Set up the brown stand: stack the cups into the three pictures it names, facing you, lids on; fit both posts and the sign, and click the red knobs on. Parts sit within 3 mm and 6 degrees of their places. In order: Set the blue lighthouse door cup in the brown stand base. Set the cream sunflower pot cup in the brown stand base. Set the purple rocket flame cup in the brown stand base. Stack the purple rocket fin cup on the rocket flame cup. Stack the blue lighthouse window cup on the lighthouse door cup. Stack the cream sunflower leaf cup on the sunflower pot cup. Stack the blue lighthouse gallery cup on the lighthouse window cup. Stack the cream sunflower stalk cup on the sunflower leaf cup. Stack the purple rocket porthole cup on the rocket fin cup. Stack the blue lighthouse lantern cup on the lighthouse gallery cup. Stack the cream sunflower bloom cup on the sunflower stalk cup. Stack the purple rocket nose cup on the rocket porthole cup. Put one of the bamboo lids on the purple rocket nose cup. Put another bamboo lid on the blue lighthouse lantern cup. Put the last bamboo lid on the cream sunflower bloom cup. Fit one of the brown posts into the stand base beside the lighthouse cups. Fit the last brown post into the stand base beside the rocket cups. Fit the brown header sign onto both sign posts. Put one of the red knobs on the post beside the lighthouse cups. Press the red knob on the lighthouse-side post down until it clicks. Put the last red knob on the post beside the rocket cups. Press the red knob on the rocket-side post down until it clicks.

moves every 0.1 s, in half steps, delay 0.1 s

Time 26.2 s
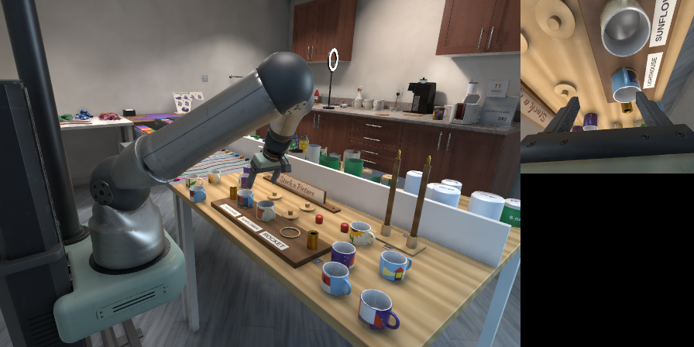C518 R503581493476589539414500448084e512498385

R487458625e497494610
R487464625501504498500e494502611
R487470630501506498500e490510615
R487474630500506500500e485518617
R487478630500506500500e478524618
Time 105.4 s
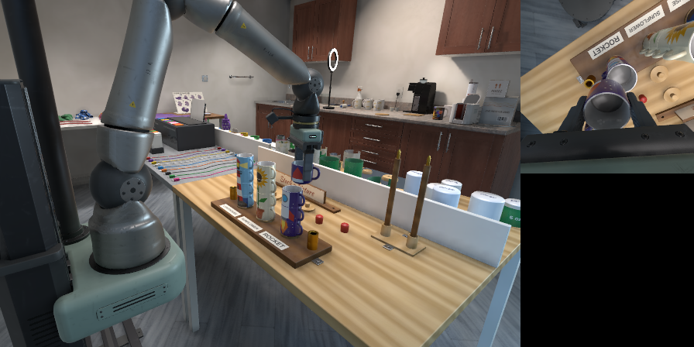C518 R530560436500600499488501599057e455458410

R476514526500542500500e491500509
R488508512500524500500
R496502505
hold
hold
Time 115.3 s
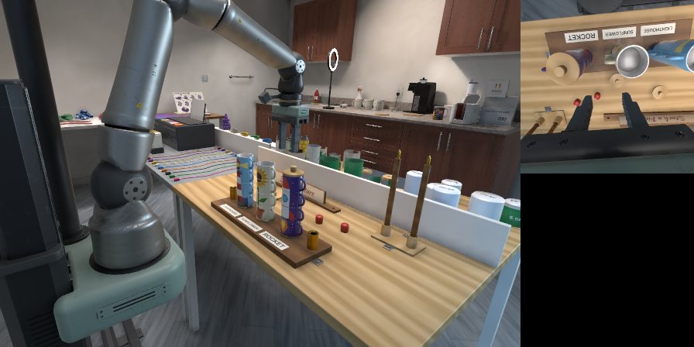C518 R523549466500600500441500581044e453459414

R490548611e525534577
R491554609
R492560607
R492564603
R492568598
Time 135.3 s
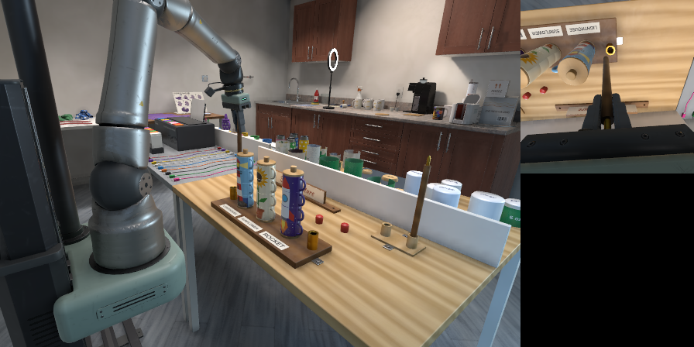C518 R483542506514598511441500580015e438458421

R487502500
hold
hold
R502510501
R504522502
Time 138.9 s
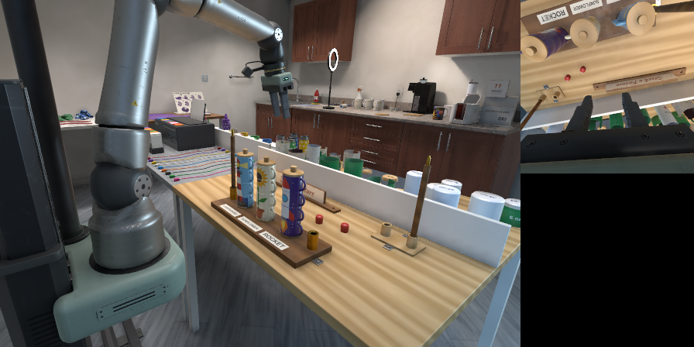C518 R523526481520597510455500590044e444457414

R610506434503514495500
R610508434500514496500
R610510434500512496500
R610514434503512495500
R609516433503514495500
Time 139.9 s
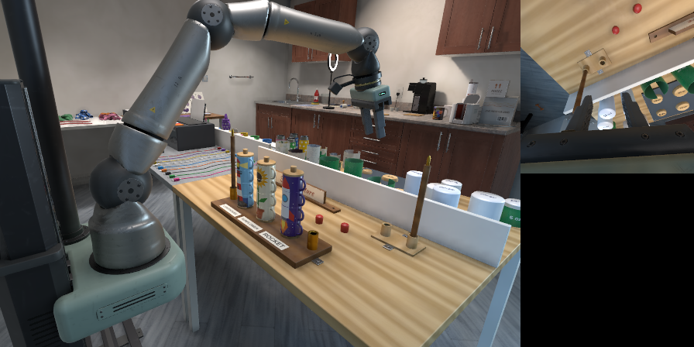C518 R583533444530595507479500598044e475470423

R601522440500512496500
R586520447500510496500
R563516462500508496500
R540508477
R519502489
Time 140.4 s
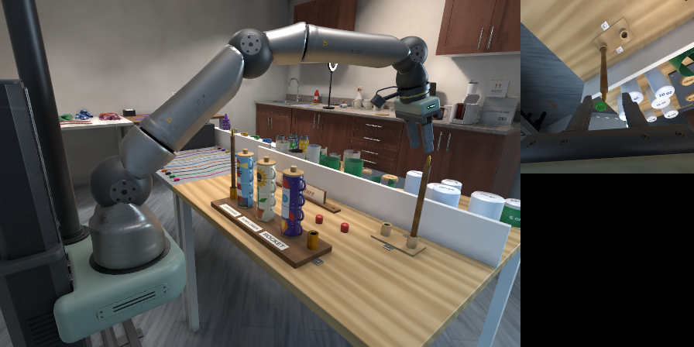C518 R606538431533594504489500599044e496485420

hold
hold
hold
R506516501
R514534503
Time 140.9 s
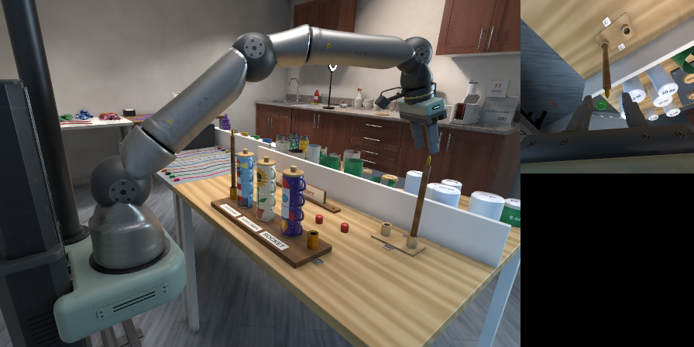C518 R608539430534594504488500599044e498486420

R521552503500502500500
R523560503
R517562502
R511556501e510518512
R504544502e504512511
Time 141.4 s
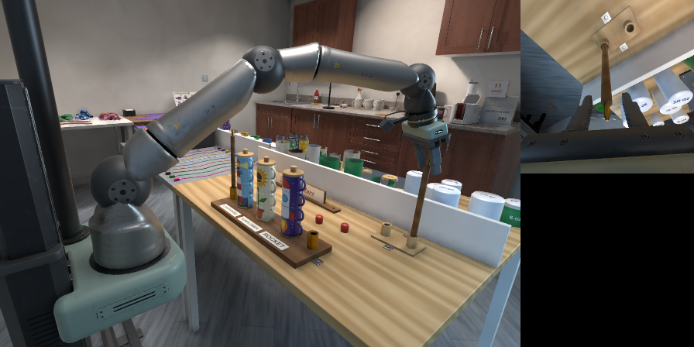C518 R613554431534594504489500599044e502492421

R500534500e502506505
R500518500e501502503
Re499500502
hold
hold
R500500500500500500460
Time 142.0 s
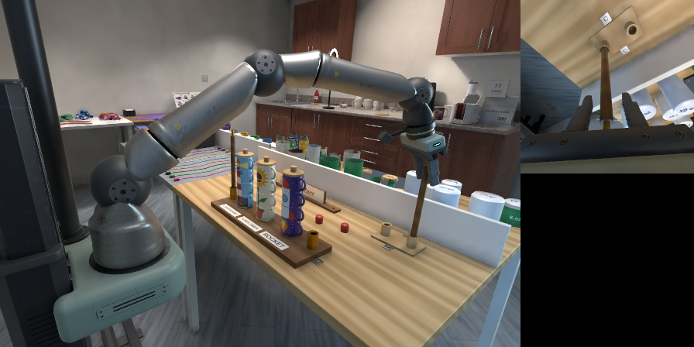C518 R613560431534594504489500599044e503494422

R500500500500500500460
R500500500500500500468
hold
R500490500
R500472500500498500500
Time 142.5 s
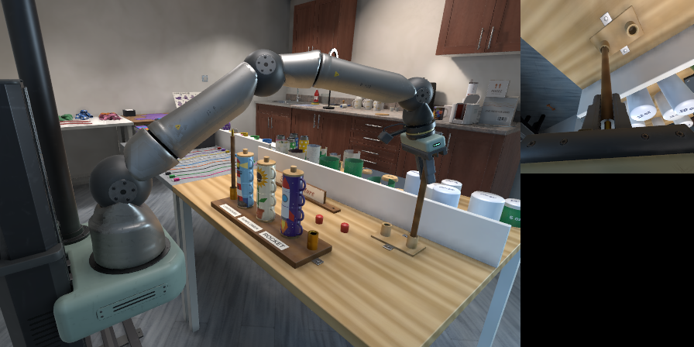C518 R613560431534594503489500599015e503494422

R501454498
R498448499
R494444499
R486442497
R458452495
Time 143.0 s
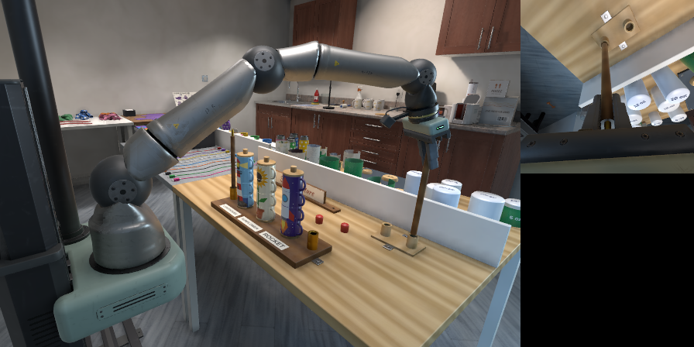C518 R612548431534594504488500599015e502492421

R417474492
R385490490
R375498487
R375502487
R374504489
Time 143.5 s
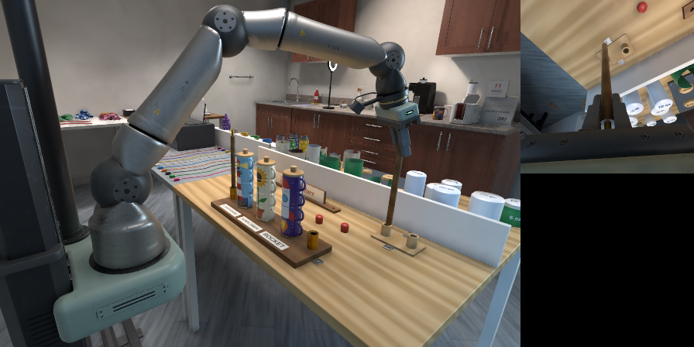C518 R590541428535594504488500599015e480472419

R375502487
R373502487
R380502486
R392502489
R415502492
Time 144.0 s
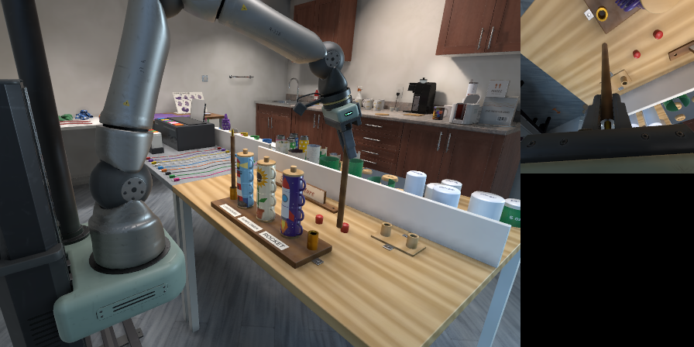C518 R555542425535594504488500599015e451457406

R441500493
R467500495
R487500498
hold
hold
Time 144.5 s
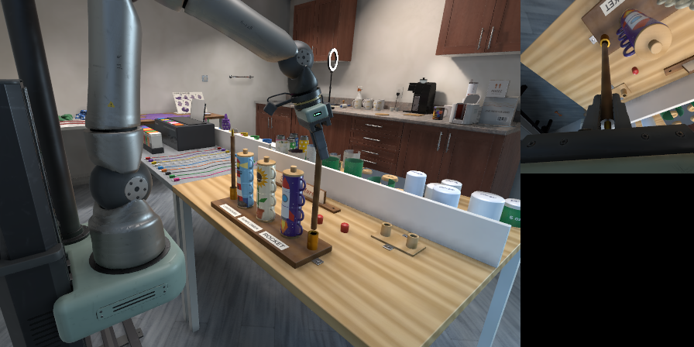C518 R541542423534594504488500599015e441454395

R500500500
hold
R502500501502500496500
R502500501501500494500
hold
hold
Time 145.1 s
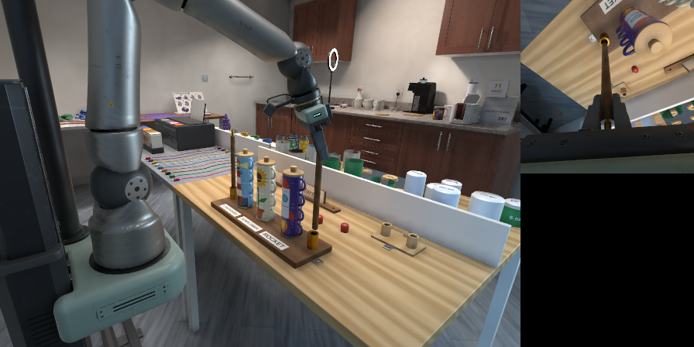C518 R541542423536593504488500599015e440454394

hold
R500498500501500498500
R502496501500500496500
R502498501500500496500
hold
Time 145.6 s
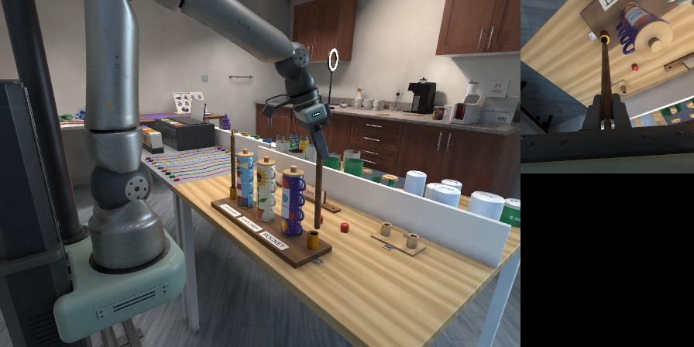C518 R541542423538592504488500599015e440454394

R500500500
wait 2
R499500497499500506500
R496502498499502511500
R498502499500500509500
hold
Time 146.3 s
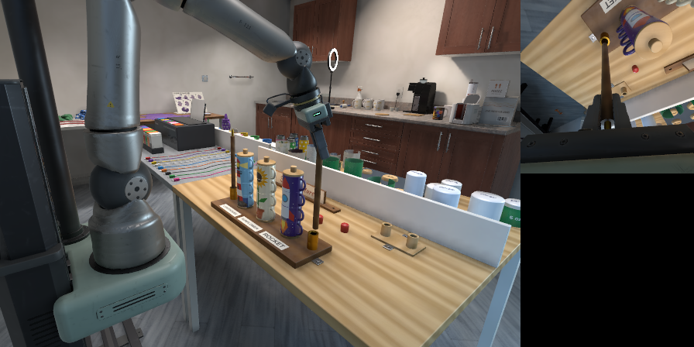C518 R541542423535594504489500599015e441454395

R500500500500500500500
hold
hold
R494508499
R487516498
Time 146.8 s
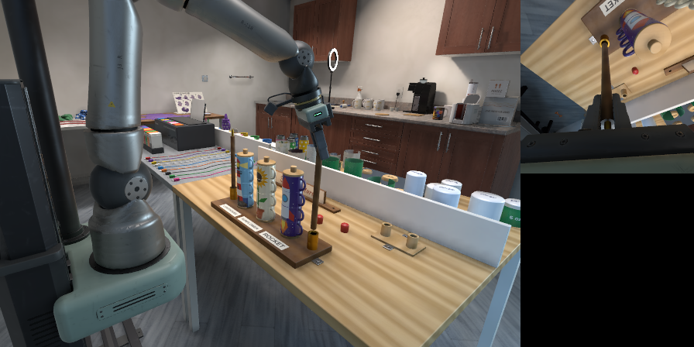C518 R541542423534594504489500599015e441454395

R489520499
R496522498
R503528499
R504542500
R506560501
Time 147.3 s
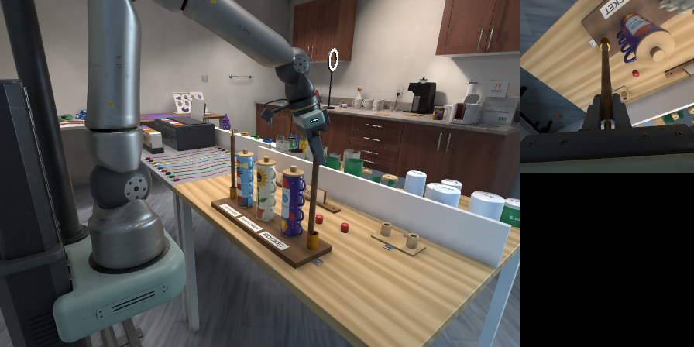C518 R540546423535594504489499599016e442454396

R504566500
R504556500
R501558498
R504502502500500500500
R504502502
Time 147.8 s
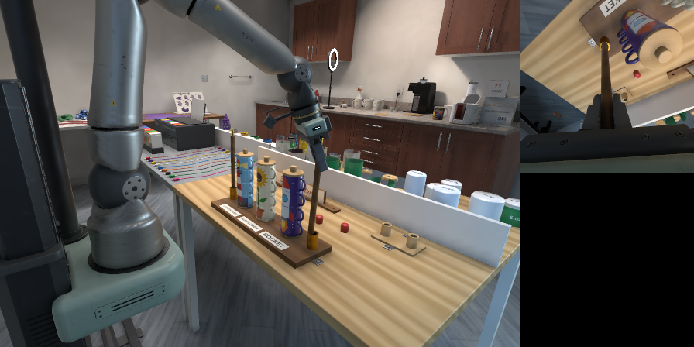C518 R541550423535594504489500599015e444454399

hold
hold
hold
R498498499
R498494499499500497500
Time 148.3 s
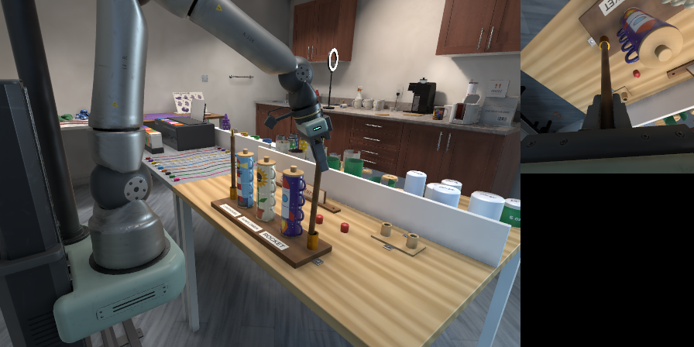C518 R542550423535594504489500599015e443454398

R498492499501500494500
R497494501501500494500
R499498502500500496500
R499498502
hold
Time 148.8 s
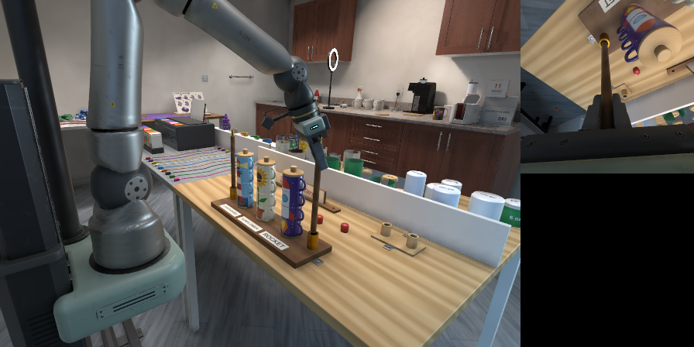C518 R541549423539592504489500599015e441454396

hold
R500510500
R501518498
R503528499
R500536500
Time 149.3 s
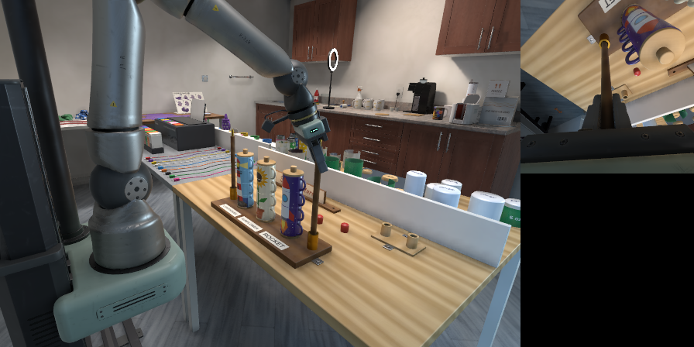C518 R541551423539592504489500599015e442454397

R500542500
R500540500
R500532500
R500520500
R500510500
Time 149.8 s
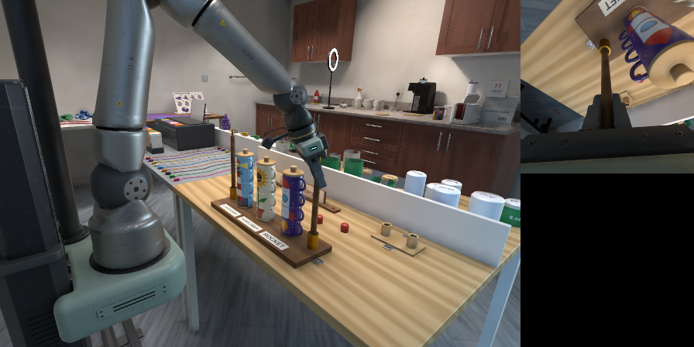C518 R541561423539592504489500599015e446455402

hold
hold
R498508499500500500529
hold
hold
hold
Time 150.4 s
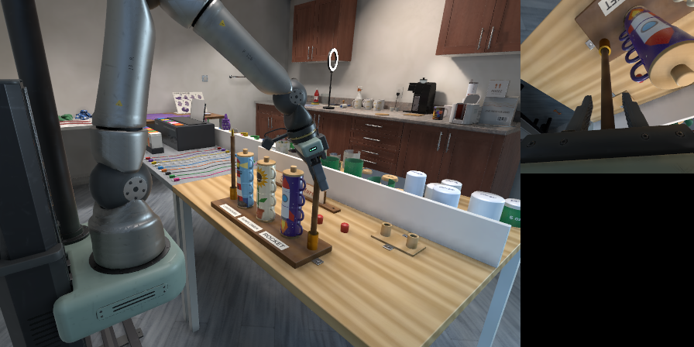C518 R541561423539592504489500599044e447455402

R500496500
R500476500
R500442500
R500408500
R505392509499504502500
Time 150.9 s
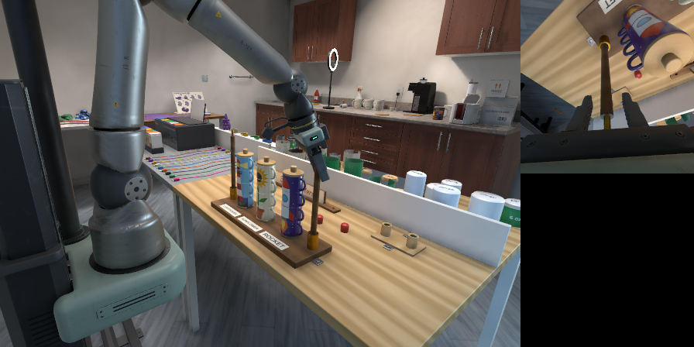C518 R541549423539592504489500599044e442454396

R517392524498510504500
R534432548499520506500
R552492575501532512500
R562538595502538514500
R561558597502538514500
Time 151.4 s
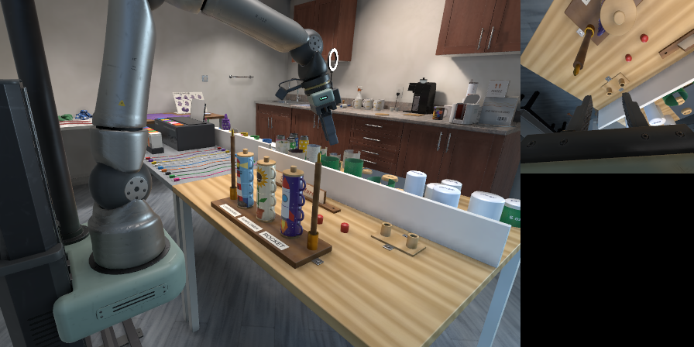C518 R550536436532595498508500600044e447455404

R552564594503538513500
R540570600505540513500
R527570604505540513500e563570598
R518570605505538512500
R510572607508536511500
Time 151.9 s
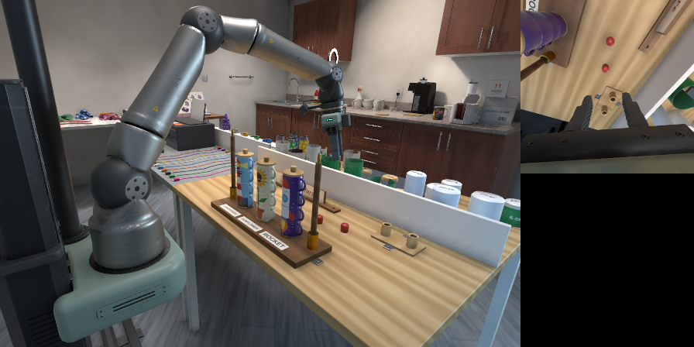C518 R561554464517598491544501590044e468472434

R503572606508538511500
R498572608508538511500
R493572610511536510500
R490570602512534508500
R488562592510532507500
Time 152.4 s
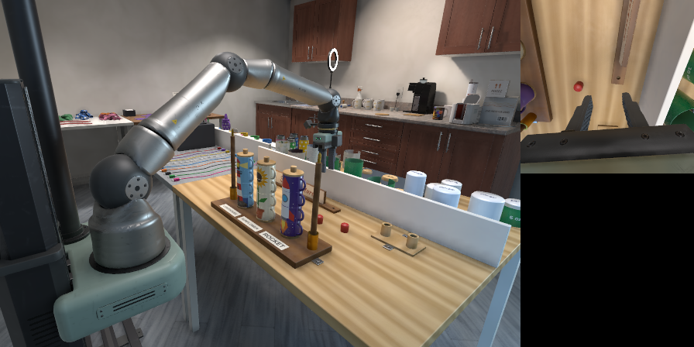C518 R560574493504600495572501569044e480493452

R489550577509526504500
R494534553505516503500
R495518529504508502500
R499508511
hold
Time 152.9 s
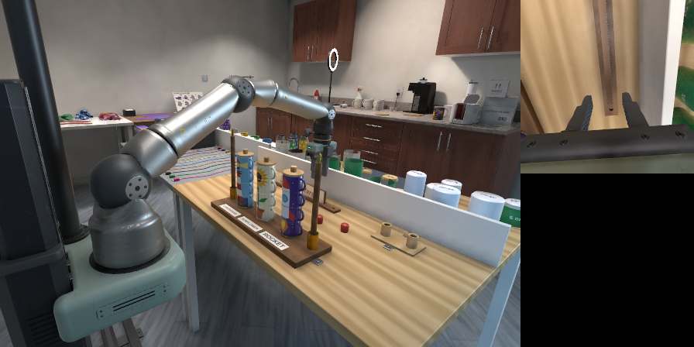C518 R558584509500600499583501556044e485508459

hold
hold
R488502519
R473508542500502500500
R458514568
R449518582
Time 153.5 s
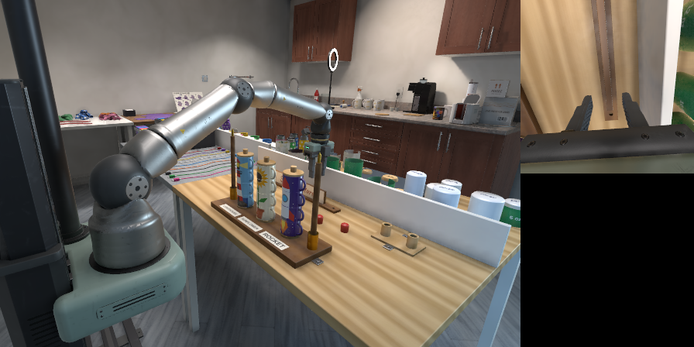C518 R554585515500600500584500555044e483511463

R448522584
R452526575
R467536553
R481544531
R491544513
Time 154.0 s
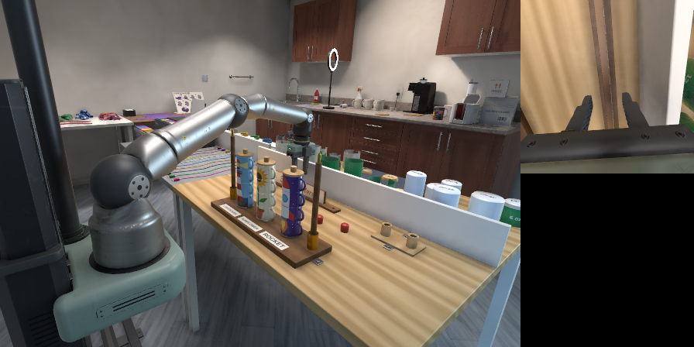C518 R543592533500600499584500555044e480521469

R497536505
R500520500
R500506500
R500500500
hold
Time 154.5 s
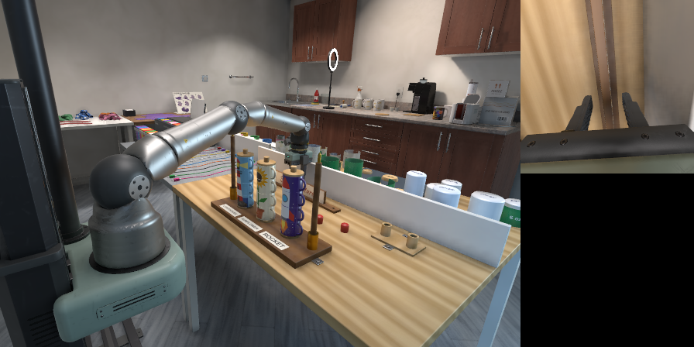C518 R542599535500600500584500555044e480525470

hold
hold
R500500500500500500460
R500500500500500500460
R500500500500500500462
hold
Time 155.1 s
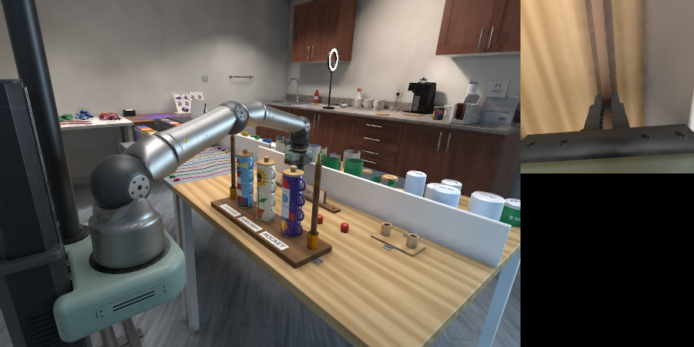C518 R542599535500600500584500555011e480525470

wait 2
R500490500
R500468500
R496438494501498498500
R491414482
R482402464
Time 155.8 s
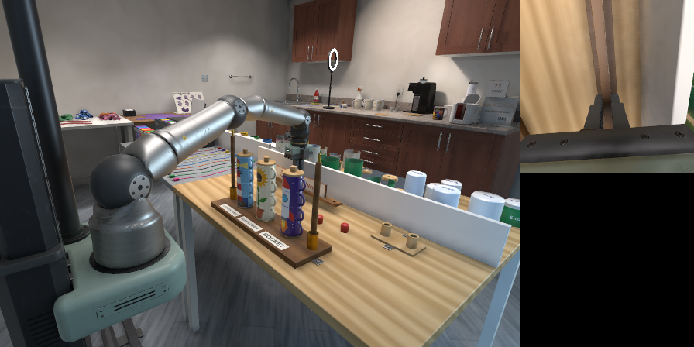C518 R541588533501600500583499556011e478516468

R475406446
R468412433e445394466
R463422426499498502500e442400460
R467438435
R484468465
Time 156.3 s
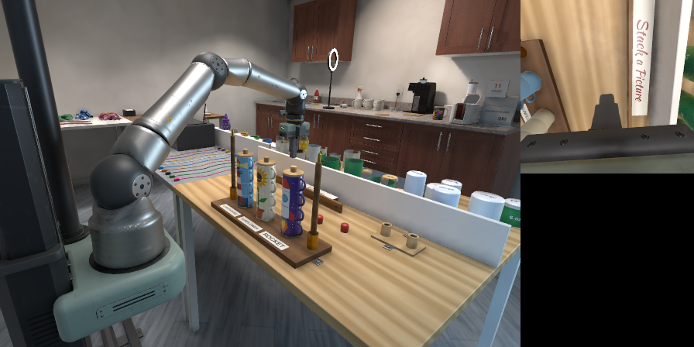C518 R533566517500600501583499556000e467493461

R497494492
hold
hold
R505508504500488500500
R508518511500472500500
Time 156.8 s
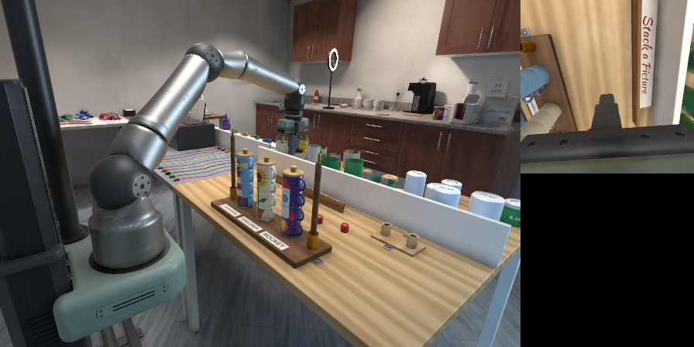C518 R532564515500600500582500557000e464488458

R513528520500456500500
R516536526500440500500
R519544529500430500500
R521546530500426500500
R523548531500424500500
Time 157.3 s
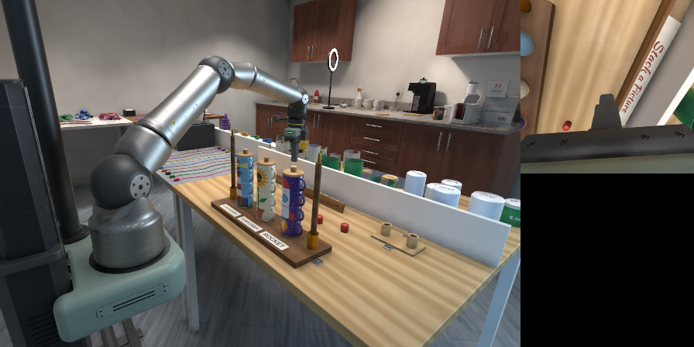C518 R536573521500600500542500591000e471495460

R523548531500422500500
R523548531500422500500
R521546530503424499500
R519542529503430499500
R516536526500440500500
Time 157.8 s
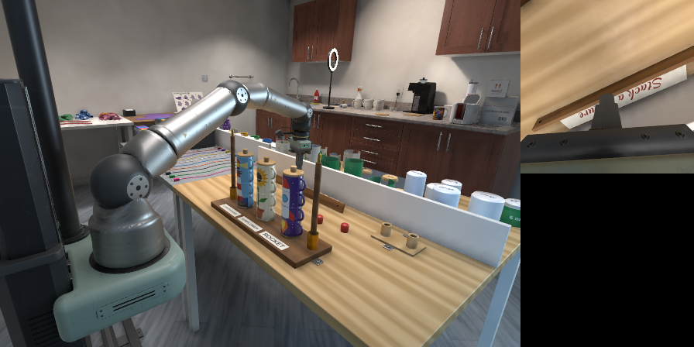C518 R542586529500600500471500596000e481511464

R513528520500456500500
R508518511500472500500
R505508504500486500500
R501504503
hold
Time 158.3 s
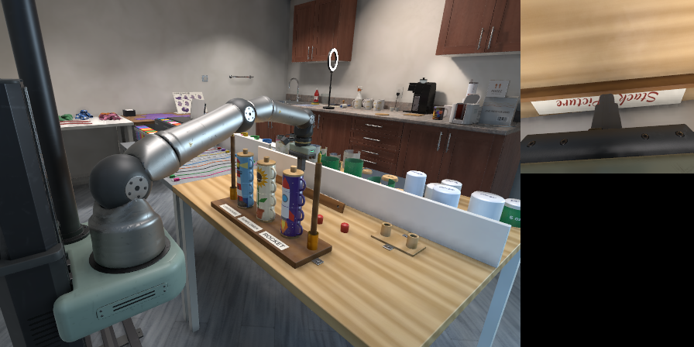C518 R545592533500600500444500583000e486523465

hold
R505520503501500498500
R508538506
R506542505
R504534502
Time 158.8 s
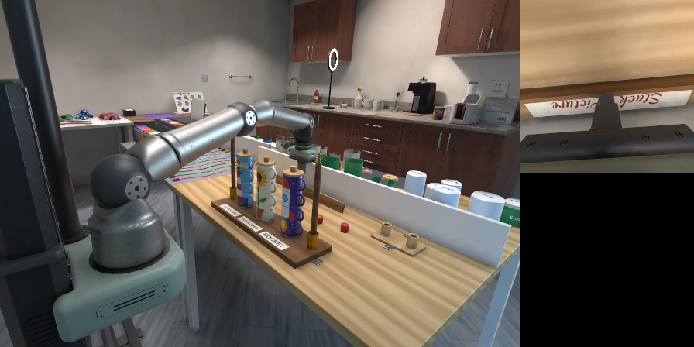C518 R546597534500600500444500583000e487526466

R497524496
R494516495
R486506493
R481506488
R479506488
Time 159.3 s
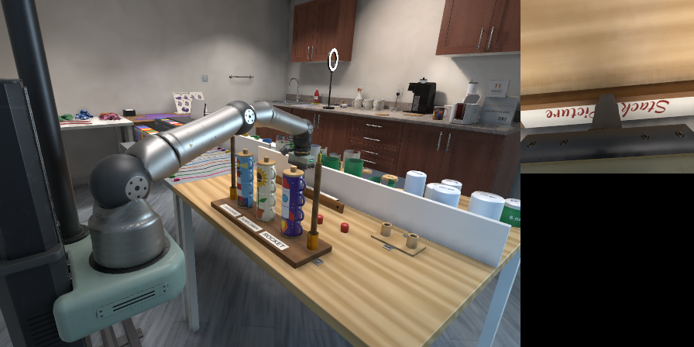C518 R544602533501600500444500583000e486525466

R479504488
R479508488
R481512488
R481516488
R481518488
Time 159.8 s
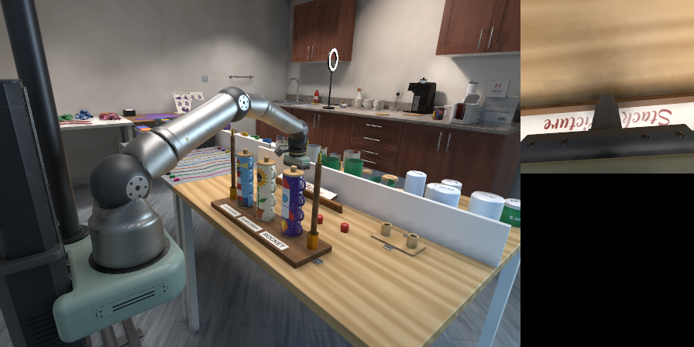C518 R539602529501600500444500583000e482515465

R478518485
R478510487
R483476489
R494446495
R499444497
